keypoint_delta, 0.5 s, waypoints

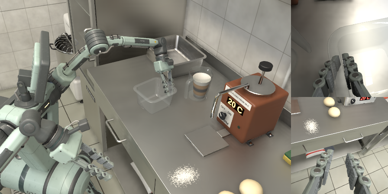R -92 666 508, 71 70 -2, -4 1 -100, 28. L 147 855 1121, 25 81 -52, -81 -11 -57, 14. Camera 918, 2 62 78, 100 -3 0

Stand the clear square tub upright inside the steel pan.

R500500500500500500500500500 L499467499514503511492499495
